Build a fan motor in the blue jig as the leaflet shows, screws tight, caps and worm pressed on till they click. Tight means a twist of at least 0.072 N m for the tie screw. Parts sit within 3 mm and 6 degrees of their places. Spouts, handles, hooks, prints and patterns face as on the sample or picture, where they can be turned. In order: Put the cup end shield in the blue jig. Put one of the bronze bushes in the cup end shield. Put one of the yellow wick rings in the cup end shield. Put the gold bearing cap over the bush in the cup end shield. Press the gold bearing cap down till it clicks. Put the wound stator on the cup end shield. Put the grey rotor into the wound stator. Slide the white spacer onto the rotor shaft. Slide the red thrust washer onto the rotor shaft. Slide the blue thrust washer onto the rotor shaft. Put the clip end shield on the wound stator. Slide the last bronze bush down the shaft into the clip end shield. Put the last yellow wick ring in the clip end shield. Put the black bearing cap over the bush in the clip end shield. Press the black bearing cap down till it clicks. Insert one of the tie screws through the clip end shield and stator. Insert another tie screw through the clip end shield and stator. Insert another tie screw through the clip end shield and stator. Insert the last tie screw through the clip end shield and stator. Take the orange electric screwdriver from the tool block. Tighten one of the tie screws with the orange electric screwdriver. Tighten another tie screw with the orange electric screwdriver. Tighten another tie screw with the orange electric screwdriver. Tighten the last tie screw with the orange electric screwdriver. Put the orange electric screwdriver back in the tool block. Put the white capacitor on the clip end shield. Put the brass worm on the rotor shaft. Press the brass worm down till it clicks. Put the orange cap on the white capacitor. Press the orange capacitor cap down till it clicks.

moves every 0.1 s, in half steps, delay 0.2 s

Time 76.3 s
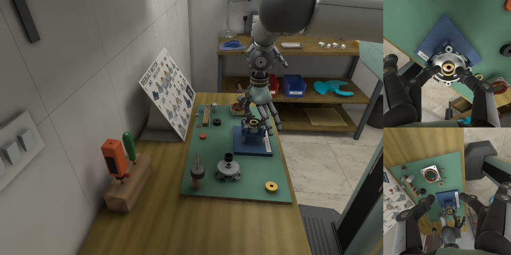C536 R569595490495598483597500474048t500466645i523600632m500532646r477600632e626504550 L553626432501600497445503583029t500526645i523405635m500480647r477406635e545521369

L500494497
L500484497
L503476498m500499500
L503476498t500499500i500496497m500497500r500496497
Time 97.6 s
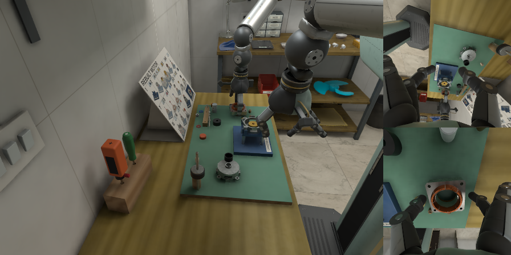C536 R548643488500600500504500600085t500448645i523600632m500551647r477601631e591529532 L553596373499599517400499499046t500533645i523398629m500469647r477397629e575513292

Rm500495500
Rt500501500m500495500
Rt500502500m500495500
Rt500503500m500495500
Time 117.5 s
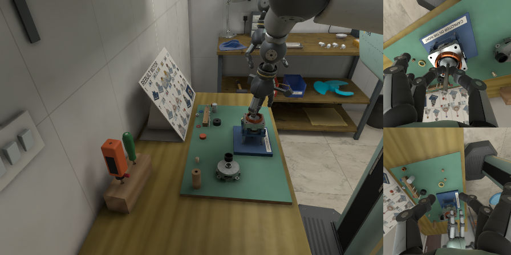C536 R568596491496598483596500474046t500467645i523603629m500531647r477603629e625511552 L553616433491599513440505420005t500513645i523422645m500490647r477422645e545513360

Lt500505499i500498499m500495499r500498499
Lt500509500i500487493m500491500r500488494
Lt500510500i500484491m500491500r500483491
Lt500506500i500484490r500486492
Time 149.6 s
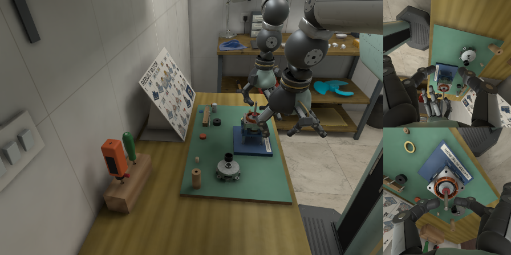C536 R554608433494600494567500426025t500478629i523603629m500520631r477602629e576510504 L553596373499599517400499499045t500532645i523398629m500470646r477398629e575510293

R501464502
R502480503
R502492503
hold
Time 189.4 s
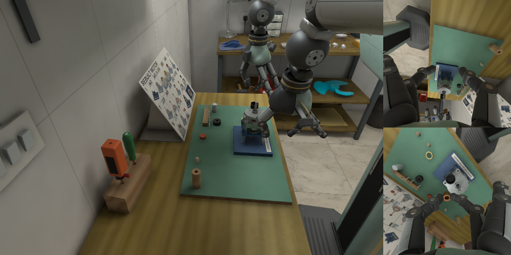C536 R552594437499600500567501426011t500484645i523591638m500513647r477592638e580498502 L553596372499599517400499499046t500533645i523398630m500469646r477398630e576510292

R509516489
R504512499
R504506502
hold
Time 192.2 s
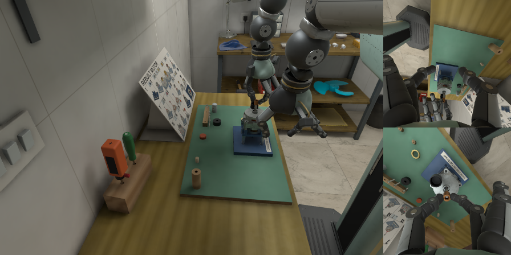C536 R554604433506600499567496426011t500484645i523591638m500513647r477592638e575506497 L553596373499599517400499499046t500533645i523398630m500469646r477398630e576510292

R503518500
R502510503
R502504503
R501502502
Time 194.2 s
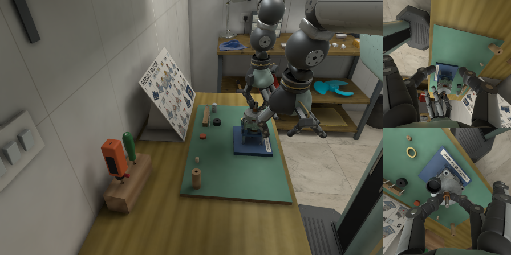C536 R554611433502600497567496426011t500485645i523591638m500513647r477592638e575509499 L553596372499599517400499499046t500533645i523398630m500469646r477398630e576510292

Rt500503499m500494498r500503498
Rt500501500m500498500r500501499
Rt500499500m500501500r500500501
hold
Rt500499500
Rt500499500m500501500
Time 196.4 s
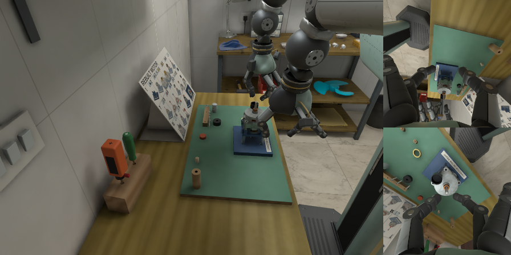C536 R554599433502600497567496426022t500479645i523603629m500519647r477602629e577502501 L553596373499599517400499499046t500533645i523398630m500469646r477398630e576510292

hold
hold
R502488510500498500500t500497500m500503500
R502480523500494500500t500493500m500506500
R504500551500488500500t500491500m500509500
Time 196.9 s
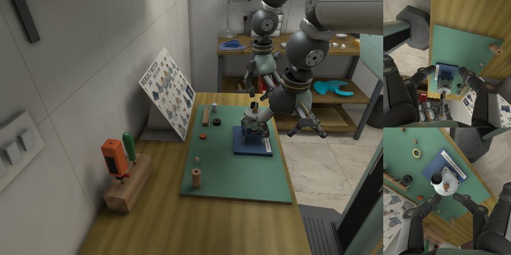C536 R554598434503600497567496426023t500479645i523603629m500520647r477602629e578502501 L553596372499599517400499499046t500533645i523398630m500469646r477398630e576510292

R504532578500482500500e520512557
R504560593500472500500e521524561
R504578593500466500500e518536556
R504590585501464502500e511544544
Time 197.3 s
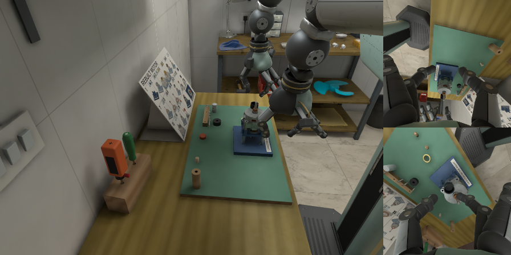C536 R553604449503600497577496437039t500471645i523603629m500528647r477602629e582504512 L553596373499599517400499499046t500533645i523398630m500469646r477398630e576510292

R504596575501462502500e507546534
R504596561501466502500
R503594547501472502500
R502576530500482503500
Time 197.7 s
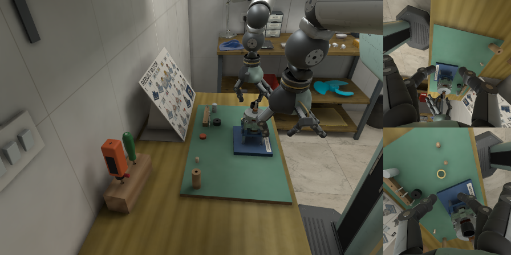C536 R553626465503600499592497460041t500470645i523603629m500529647r477602629e584514520 L553596373499599517400499499046t500533645i523398630m500469646r477398630e576510292

R502558516498490501500
R502538506500494500500
R504522502
R502508499e500516503
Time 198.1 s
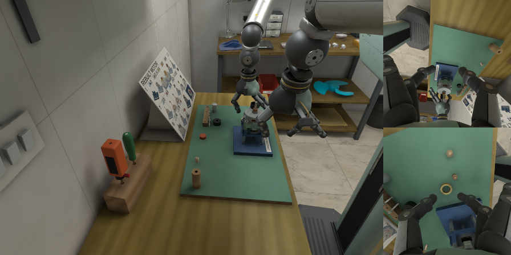C536 R553640470503600499595497469041t500470645i523603629m500529647r477602629e583523521 L553596373499599517400499499046t500533645i523398630m500469646r477398630e576510292

hold
hold
hold
hold
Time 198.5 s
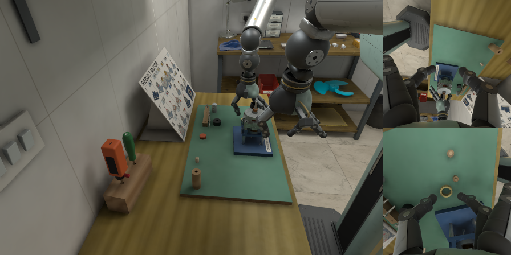C536 R553641470503600499595497469041t500470645i523603629m500529647r477602629e583525521 L553596373499599517400499499046t500533645i523398630m500469646r477398630e576510292

R503506500
R502516499e500526503
R502524499e500536503
R501524502e498528501
R501518502e496518498
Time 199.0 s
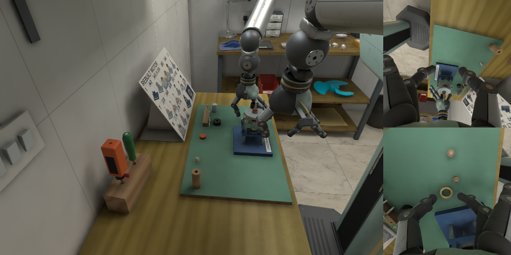C536 R553643469503600499595497469041t500470645i523603629m500529647r477602629e583529522 L553596372499599517400499499046t500533645i523398630m500469646r477398630e576510292

R503510500
R502504499
hold
Rt500499500
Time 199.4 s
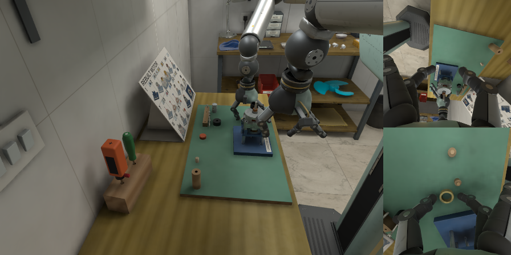C536 R553647469503600499595497469041t500470645i523603629m500529647r477602629e583531521 L553596373499599517400499499046t500533645i523398630m500469646r477398630e576510292

hold
hold
hold
Rt500498500
R503500500
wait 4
Rt500503500m500496500
Rt500504500m500495500
Rt500505500m500495500
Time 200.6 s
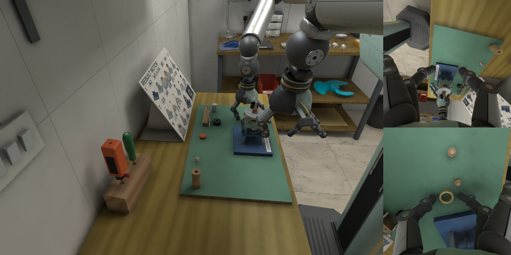C536 R553647469503600499595497469041t500470645i523603629m500528647r477602629e583531521 L553596373499599517400499499046t500533645i523398630m500469646r477398630e576510292

Rm500495500
Rt500505500m500495500
Rt500505500m500495500
Rt500505500m500495500
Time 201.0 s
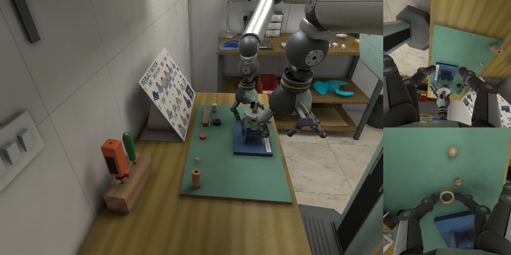C536 R553647469503600499595497469031t500473645i523603629m500522647r477602629e583531521 L553596373499599517400499499046t500533645i523398630m500469646r477398630e576510292

Rt500505500m500494500
Rt500502499i500499501m500496498r500499501
Ri500497503m500497498r500496503
Ri500496503r500495504
Rr500495504
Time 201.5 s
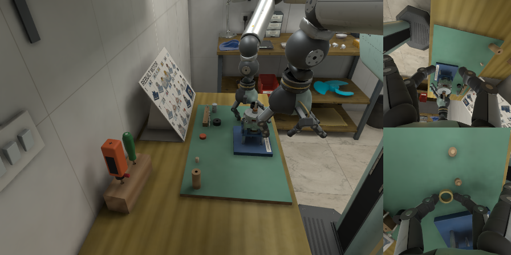C536 R553647469503600499595497469027t500474645i523602629m500519647r477602630e583531521 L553596373499599517400499499046t500533645i523398630m500469646r477398630e576510292

hold
Ri500497502m500498500r500497502
hold
R503494500
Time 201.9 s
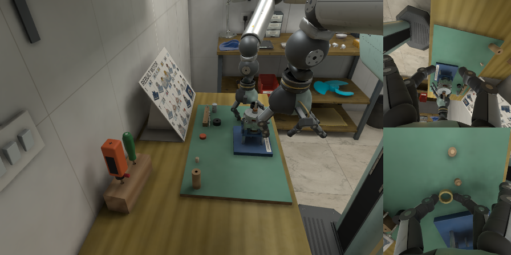C536 R553647469503600499595497469027t500474645i523598633m500519646r477596634e583531521 L553596373499599517400499499046t500533645i523398630m500469646r477398630e576510292

R503482500
R502460499
R503436498
R502412489501504502500
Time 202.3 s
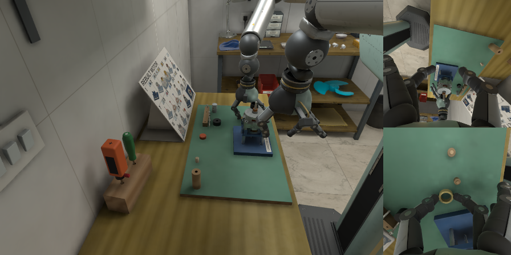C536 R553643469503600499595497469027t500474645i523596634m500520647r477595635e583529522 L553596373499599517400499499046t500533645i523398630m500469646r477398630e576510292

R503394476501508502500
R503386459500510500500e500436486
R502394444500512500500e490436465
R501404428501512502500
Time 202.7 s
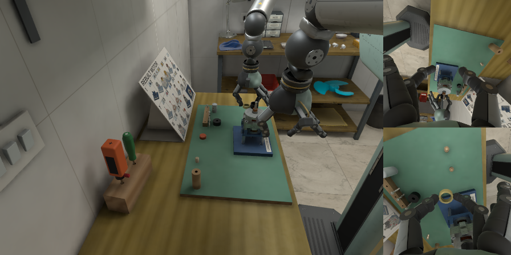C536 R554621464501600499594498465027t500474645i523596634m500520647r477595635e585516522 L553596373499599517400499499046t500533645i523398630m500469646r477398630e576510292

R502416416501512502500e478444435
R504428412500512500500e480438426
R504448416502508499500e478458427
R502468430500506500500e479480436
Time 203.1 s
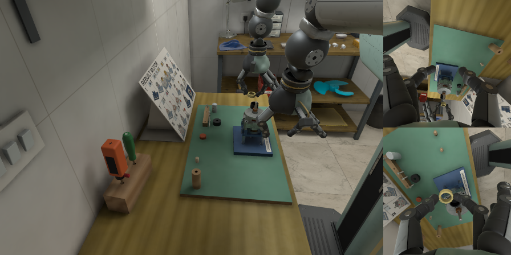C536 R554602446500600499590499456027t500474645i523596634m500520647r477595635e581503509 L553596373499599517400499499046t500533645i523398630m500469646r477398630e576510292

R502486447
R502498464
R502510486500500500500
R502510499
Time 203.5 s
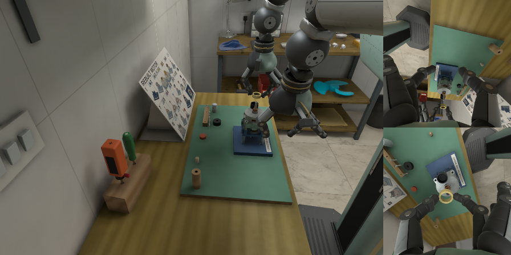C536 R554598433501600500589499454027t500474645i523596634m500520647r477595635e578500499 L553596372499599517400499499046t500533645i523398630m500469646r477398630e576510292

R504506502
hold
hold
hold
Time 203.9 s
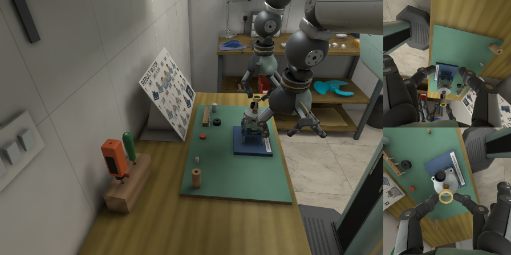C536 R554600433501600500589499453027t500474645i523596634m500520647r477595635e577501498 L553596373499599517400499499046t500533645i523398630m500469646r477398630e576510292

hold
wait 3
R501508502499500498500
R501520502
R501526502496500498500
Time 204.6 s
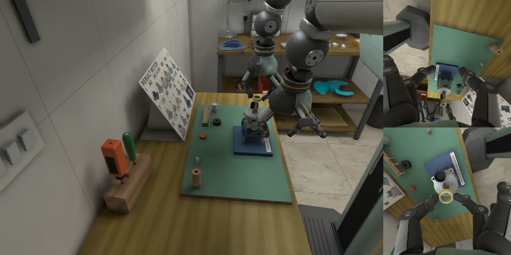C536 R554600433501600500589499454027t500474645i523596634m500520647r477595635e577502498 L553596372499599517400499499046t500533645i523398630m500469646r477398630e576510292

R501526502496500498500
R504524502
R504522502
R504516502500500500500
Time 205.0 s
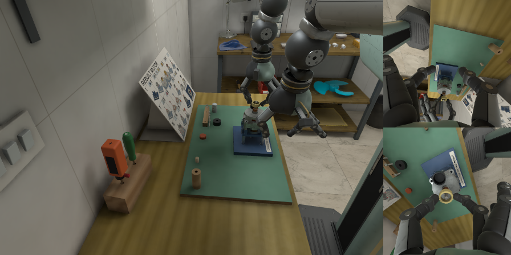C536 R554606433503600498588496454027t500474645i523596634m500520647r477595635e575506499 L553596373499599517400499499046t500533645i523398630m500469646r477398630e576510292

R503512500
R501510502
R501512502
R503512500
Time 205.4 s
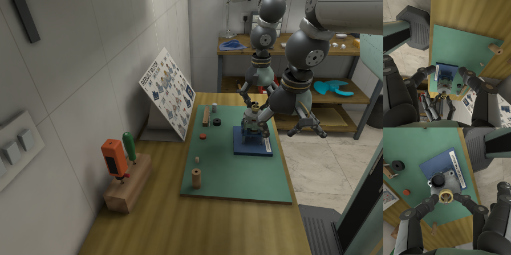C536 R554610433503600498588496454027t500474645i523596634m500520647r477595635e575508498 L553596372499599517400499499046t500533645i523398630m500469646r477398630e576510292

R504510502
R504506502
hold
hold
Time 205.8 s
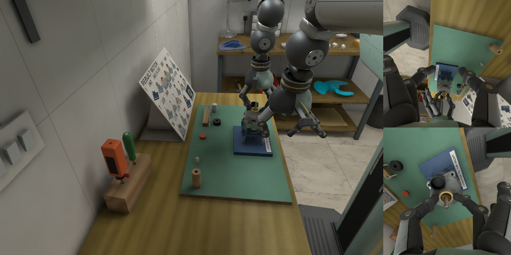C536 R554612433503600498588496454027t500474645i523596634m500520647r477595635e574510498 L553596372499599517400499499046t500533645i523398630m500469646r477398630e576510292

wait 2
Rt500501500m500498499
Rt500499500m500499500
Rm500501500
Rt500499500
Rt500499500m500502500
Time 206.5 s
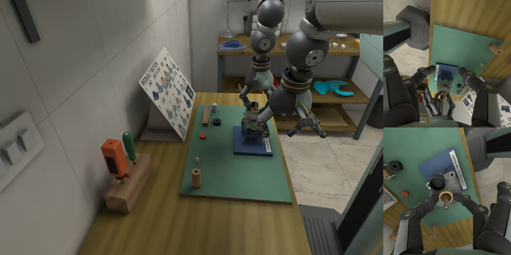C536 R554612433503600498588496454028t500474645i523596634m500520647r477595635e574510498 L553596372499599517400499499046t500533645i523398630m500469646r477398630e576510292

Rt500498500m500502500
Rt500497500i500501499m500504500r500501499
Ri500504497m500505500r500504497
Rt500499500i500505496r500505497
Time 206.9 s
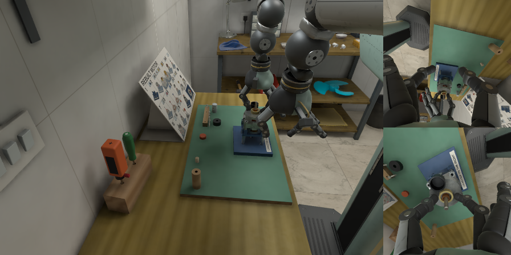C536 R554612433503600498588496454032t500472645i523596634m500522647r477595635e574510498 L553596372499599517400499499046t500533645i523398630m500469646r477398630e576510292

Rt500501500i500505496r500506496
R501494502
R501488502i500502498
R503476500r500501499
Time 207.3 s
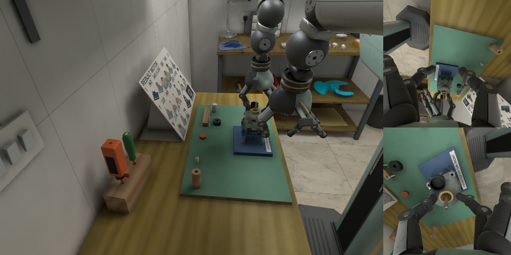C536 R554612433503600498588496454037t500471645i523601630m500526647r477602630e574510498 L553596372499599517400499499046t500533645i523398630m500469646r477398630e576510292

R504464502i500501499
R504456502
R504456502e510470500
R501464502
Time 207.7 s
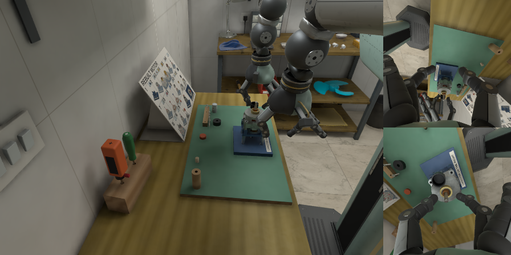C536 R554605433503600498588497453036t500472645i523602629m500526647r477601630e576506499 L553596372499599517400499499046t500533645i523398630m500469646r477398630e576510292

R501476502
R501486502
hold
Rr500502498
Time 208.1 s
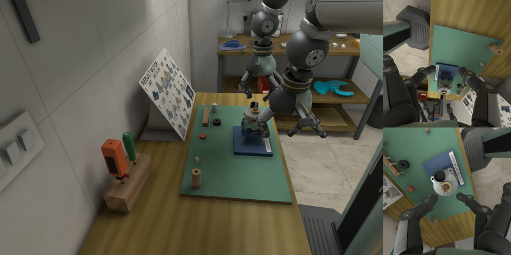C536 R554600433503600498588496454036t500472645i523602629m500526647r477601630e577502499 L553596372499599517400499499046t500533645i523398630m500469646r477398630e576510292

hold
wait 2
R491490494500504500500t500497500m500503500
R474486491500508500500t500494500m500506500
R448496500500518500500
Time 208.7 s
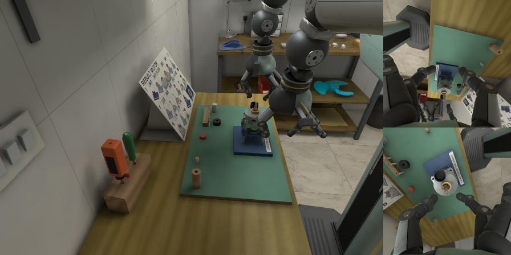C536 R553599432503600498588496452037t500472645i523602629m500527647r477601631e577501498 L553596373499599517400499499046t500533645i523398630m500469646r477398630e576510292

R426516516501530502500t500496500
R417540539501544502500
R422560555501554502500
R431574566502562503500
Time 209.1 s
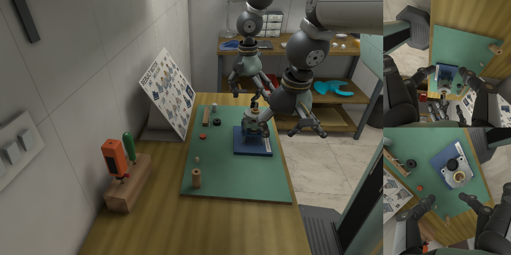C536 R538602435503600498575497434047t500467645i523602629m500532647r477601631e575506496 L553596372499599517400499499046t500533645i523398630m500469646r477398630e576510292

R442580570502564503500e491556511
R454582574502564503500
R464582574502560503500
R481578567501548502500
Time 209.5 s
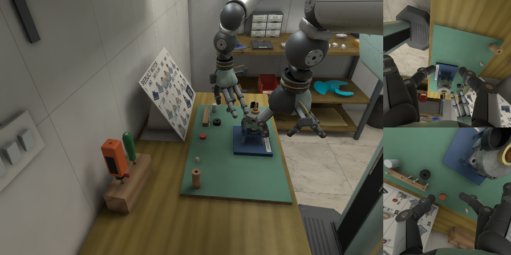C536 R524620450501600499536498407048t500467645i523602629m500532647r477601631e572518498 L553596373499599517400499499046t500533645i523398630m500469646r477398630e576510292

R494570561501536502500
R506554547501524502500
R514538534501514502500
R514524520500508503500
